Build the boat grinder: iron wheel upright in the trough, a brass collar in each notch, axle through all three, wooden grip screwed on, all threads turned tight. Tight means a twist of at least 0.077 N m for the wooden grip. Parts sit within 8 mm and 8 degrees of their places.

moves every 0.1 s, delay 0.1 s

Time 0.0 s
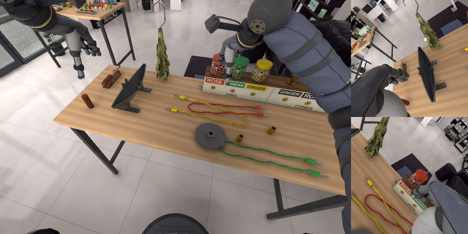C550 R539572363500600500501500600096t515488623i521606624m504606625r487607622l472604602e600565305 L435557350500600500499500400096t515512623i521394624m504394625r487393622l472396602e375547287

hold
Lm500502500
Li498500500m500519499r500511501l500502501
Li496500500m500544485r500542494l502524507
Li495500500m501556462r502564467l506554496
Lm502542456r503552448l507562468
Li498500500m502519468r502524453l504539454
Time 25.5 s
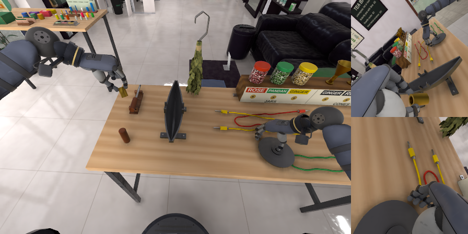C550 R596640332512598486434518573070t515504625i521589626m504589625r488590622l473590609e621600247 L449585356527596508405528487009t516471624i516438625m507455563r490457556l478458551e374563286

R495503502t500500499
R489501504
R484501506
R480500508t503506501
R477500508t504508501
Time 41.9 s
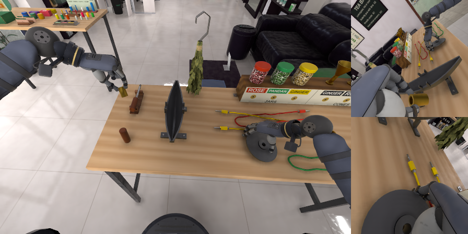C550 R587643334504600497433505574096t515486622i521606624m504605626r487606622l472604602e617606243 L449585356528596508405528487009t514471624i516438625m507455563r490457556l478458551e375563286

hold
hold
hold
Rt501507502
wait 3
Lt503482494
Ri499493502
hold
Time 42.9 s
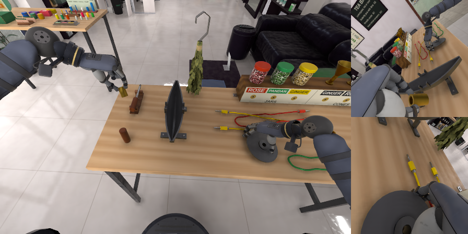C550 R587643334503600497433504574096t515484621i521604625m504605626r487606622l472604602e617606243 L449585356528596508405528487009t514471624i516438625m507455563r490457556l478458551e375563286

hold
Ri499494502
Ri500494502
Ri500495502
hold
hold
Ri500494502
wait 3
Rt502506501i500494502
hold
R502510497t501516504i500498501m500493500r500493500l500495503
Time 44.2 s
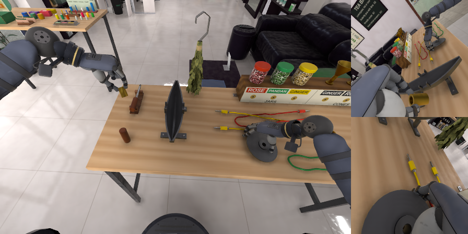C550 R587643334504600497433505574096t514486622i521606624m504605626r487606622l472604602e617606243 L449584356528596508405528487009t515471624i516438625m507455563r490457556l478458551e375563286

R504510495500500502500t501520503i500499501m500489500r500488500l500491505
R504510495499500501500i500499501m500489500r500488500l500491504
R504510496499500500500i500497501m500489500r500489500l501491504
R502509498498499499500t502512503i500491504m500501500r500502500l500502499
R501508499496499498500i499489504
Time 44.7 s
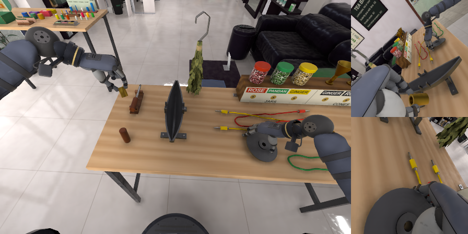C550 R588643333506600495434508574096t514492623i522613621m504593626r487593622l472593608e618605244 L449584356528596508405528487009t515471624i516438625m507455563r490457556l478458551e375563286

R500505499495500497500t501513503r500504500
R500501499494500496500t501512502r500501500
R500498500494500495500
R499498501494500495500
R498496501493500494500
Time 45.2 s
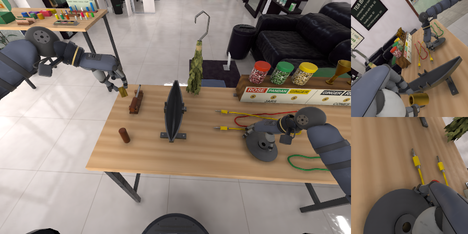C550 R587642333515598484434521572087t514500625i521608623m504597625r487597622l472595607e618603250 L449584356527596508405528487009t515471624i516438625m507455563r490457556l478458551e375563286

R498493502490500492500t500507500i500492503m500497500r500499500l500501500
R498490503489500490500
R499488502489500490500t500506500i500492503m500497500l500499500
R499489501491500492500t500506500i499492502m500497500r500499500l500498501
Rt501507500i499492502m500497500l500498501
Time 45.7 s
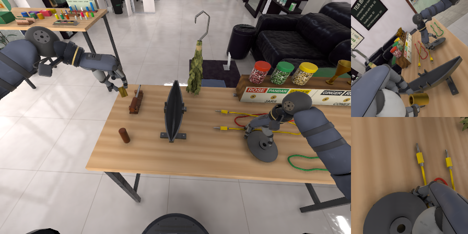C550 R586637334530590467440544566075t515508625i521602625m504593625r487596622l472595607e616601262 L449584356527596508405528487009t515471624i516438625m507455563r490457556l478458551e375563285

Rt501507500i500491501m500496500r500499500l500498501
Rt500507500i500491501m500495500r500499500l500496501
R500500499500500500500t500506499i500491500m500495500r500499500l500496502
Rt500507499i500491500m500494500r500498500l500495501
R500499500t500508498i500490499m500493499l500495501
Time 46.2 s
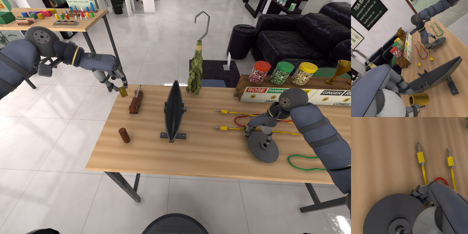C550 R586636334532588465441548565057t515518625i521593626m504588625r487595622l472590609e614601266 L449584356527596508405528487009t515471624i516438625m507455563r490457556l478458551e374563286

Rt500509498i500489500m500492499r500498500l500494500
Rt500510498i499489500m500491499r500498500l500494500 L500499499
Rt499483501i500499500m500504500r500494500l500504500
Ri500502499m500507500r500495500l501504500
Rt500481501i500503499m500508500
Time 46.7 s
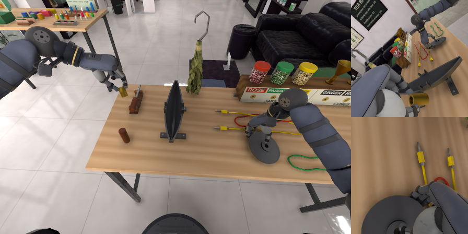C550 R586637334532588465441548565050t515520624i521586626m504583625r488590622l472587610e614601266 L449584356527596507405528487009t515471624i516438625m507455563r490457556l478458551e374563286

Rt500492500l500502500
R501498499501500501500m501500500
Rm500499500
R501498499501500500500r500499500
hold
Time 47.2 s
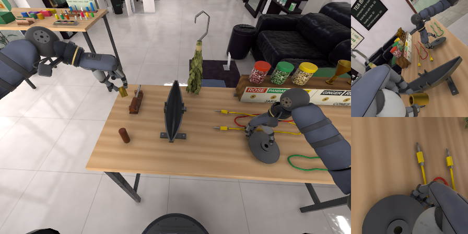C550 R586636334531588465441547565067t515506624i521589625m504588625r487589622l472590609e615601265 L449584356527596508405528487009t515471624i516438625m507455563r490457556l478458551e374563286

Ri500497501r500498500
Ri500496501
R499499500500500500500t500506500i500498500m500493500r500500499l500493500
R498499502497500498500t500512500i500499500m500488500r500501500l500488500
R496498504495500496500i500501500m500492500r500501500l500488500
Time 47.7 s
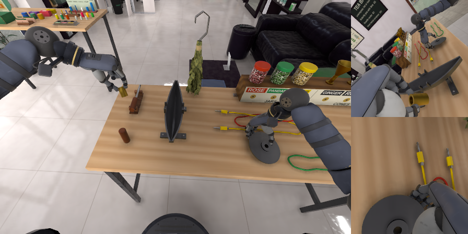C550 R586636334532588465441547565066t515507624i521589625m504587625r487588622l472588609e615601265 L449584356527596508405528487009t515471624i516438625m507455563r490457556l478458551e374563286

R496497504495500495500t500510500i500501500m500502500l500489500
R497497503496500495500t500509500l500488500
R498497502497500496500t500509500l500488500e497496511
R499497502498500498500t500509500l500488500e501493508
R499497502499500499500t500510500l500495500e503492505
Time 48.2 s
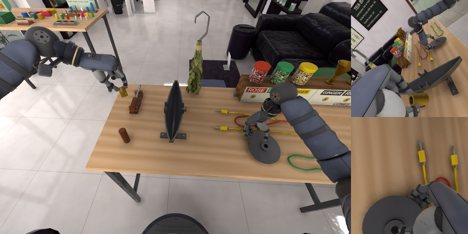C550 R585635335539582458445557561050t515523625i521590625m504587626r487590622l472568609e611600273 L449584356527596508405528487009t515471624i516438625m507455563r490457556l478458551e374563286

R499496501500500500500t500510500l500496500e504494502
R500496500502500502500t500500499i500497500l500523500
R500495500503500503500t501503497i500493500m500497499r500499500
R500494499504500503500t501508496i500490501m500494499r500498500
R501493498505500504500t502511496i499490500r500497500l501506499
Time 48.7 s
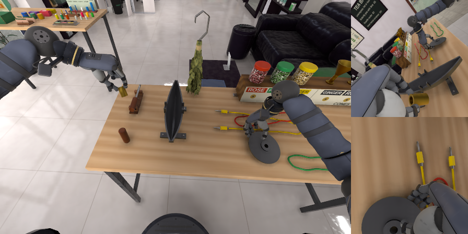C550 R585633336537583459444556562040t515533623i521588625m504588626r487589622l472582610e613597273 L449584356527596507405528487009t515471624i516438625m507455563r490457556l478458551e374563286

R502492497506500505500t501509497i499490500m500493499l501500499
R503490497506500506500t501506498m500494499r500497500l500498500
R503490496507500506500t500504499i500492499m500494499l500497500
R504490495508500507500t500503500i500495499m500496500r500498500l500496500
R506489493509500509500t500504500i500496500m500496500r500497500l500496500
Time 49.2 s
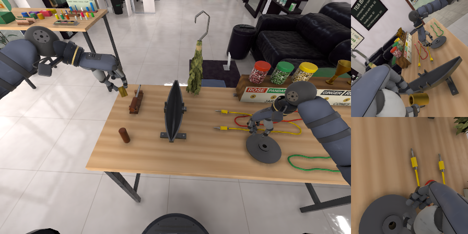C550 R586629335529591469439542567018t517545619i521577625m504579624r487585622l472582609e618596267 L449584356527596508405528487009t515471624i516438625m507455563r490457556l478458551e374563286

R507488492510500510500t498487505i500496501m500496501r500494500l500496500
R509487489510500509500t498488505i500490501m500489501r500488500l500489500
R511486488510500509500t498491504i500488500m500489501r500488500l500488500
R511486487510500509500t500498501i500486500m500488500r500488500l500488500
R511487487509500509500i500493500m500489500r500488500l500492500
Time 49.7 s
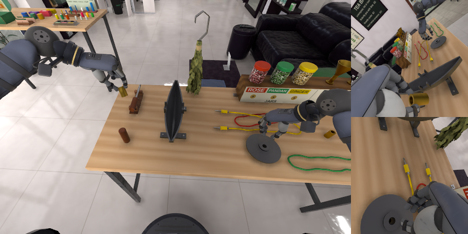C550 R589623331514598485434521573018t515535624i521567626m504569626r487574622l472571609e625592251 L449584356527596508405528487009t515471624i516438625m507455563r490457556l478458551e374563286

R512489487508500508500i500495500m500494500r500488500l500494500
R513490486507500507500t500499500m500499499r500494500l500496500
R513491486507500506500t501507498i500494498m500499499r500495500
R513492486506500505500t500500499i500499500
R513494486504500504500t500506498i500497498m500496499
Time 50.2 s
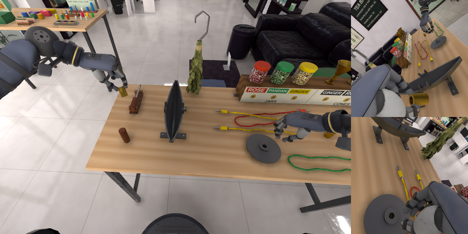C550 R596616324499600502433498574005t516538623i521556625m504560625r487560622l472561609e626592234 L449584356527596507405528487009t515471624i516438625m507455563r490457556l478458551e374563286

R511495487502500503500t501509497i500495498m500496499
R509496490501500501500t501512496i500493497m501496499
R506498493501500500500
Rt499492503i500504502m500502502
hold
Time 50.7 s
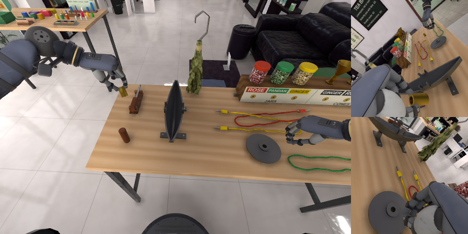C550 R600614319495600506433492574000t515544621i521554624m504555624r487558622l472561609e623597227 L449584356527596508405528487009t515471624i516438625m507455563r490457556l478458551e374563286

R500500500
Rt500497501m500501500
Rt500493500i500507500m500507500r500507500l501506500
Rt500485500i500512500m500511499r500510500l501510500
Rt500478500i500523500m500521500r500522500l499517501
Rt500473500i500521500m500524500r500526500l498523500
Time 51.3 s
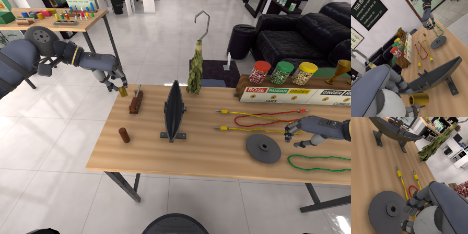C550 R601614319495600506433492574017t515530624i521563626m504563625r487564622l473566609e623597227 L449584356527596508405528487009t515471624i516438625m507455563r490457556l478458551e374563286

Rt501476500i500528499m500527500r500524500l500527496 Lt501483495
Rt501476499i500525499m500528500r500524500l499524492
Rt501484499m500518500r500517499l501516493
Rm500511499l501507496
Rt500494499i500504499r500506499l501505497
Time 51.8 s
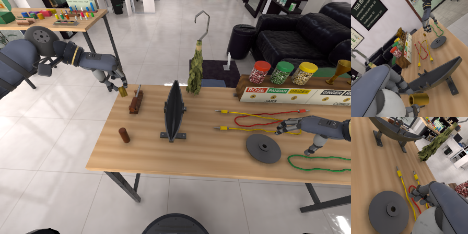C550 R601614319495600506433492574093t516494624i521602625m504602626r487601622l471600605e623597227 L449584356527596508405528487009t515471624i516438625m507455563r490457556l478458551e374563286

Rm500502500
Rl499503498
hold
R498502502l499502499
R493507507499500499500
R488514513498500498500
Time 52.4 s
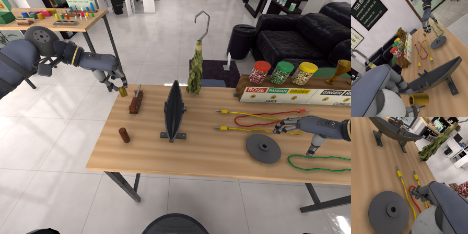C550 R600615319495600506433493574096t515488623i521606624m504606625r487607621l472602603e623597227 L449584356527596508405528487009t515471624i516438625m507455563r490457556l478458551e374563286

R483519519497500498500
R480523521497500497500
R479524522497500497500
R481524519497500498500
R488523513
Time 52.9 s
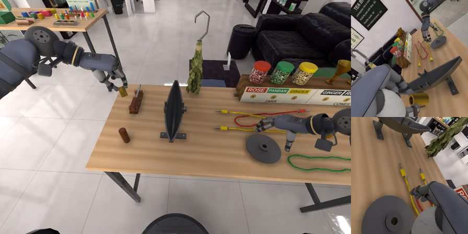C550 R590627329501600500433501574096t515488623i521606624m504606625r487607621l472604602e625595237 L449584356527596508405528487009t515471624i516438625m507455563r490457556l478458551e374563286

R493522507500500499500
R497517502
R499510500
hold
R500501500
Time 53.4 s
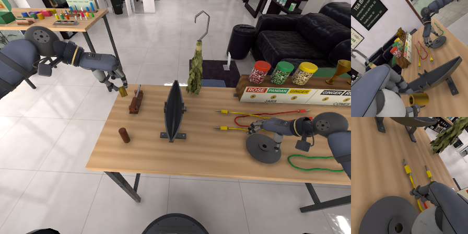C550 R588635332502600499433502574096t515488623i521606624m504606625r487607621l472604602e622599241 L449584356527596508405528487009t515471624i516438625m507455563r490457556l478458551e374563286

R500500500
hold
R500503500
R500509500
R500514500
R500514500
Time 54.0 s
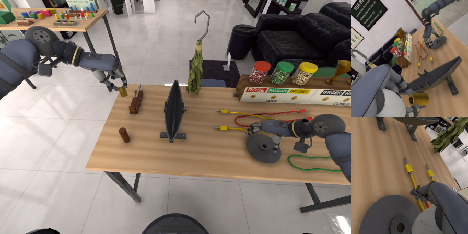C550 R588638332502600499433502574096t515488623i521606624m504606625r487607621l472604602e622599240 L449584356527596508405528487009t515471624i516438625m507455563r490457556l478458551e374563286

R500513500
R500511499t500501500
R501512499
R501512499t501504502
R501510500t501507503
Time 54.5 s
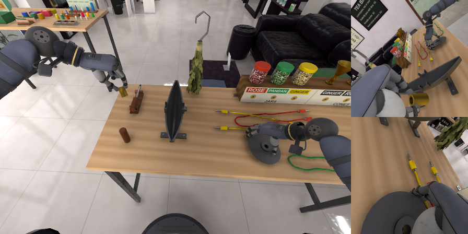C550 R588642332503600498433503574096t514482621i521606624m504606625r487607621l472604602e621601241 L449584356528596508405528487009t515471624i516438625m507455563r490457556l478458551e375563286

Rt501509503
Rt501511504
R501507499501500502500t501512504
Rt501513504
Ri500495501m500495500r500494500l500497502
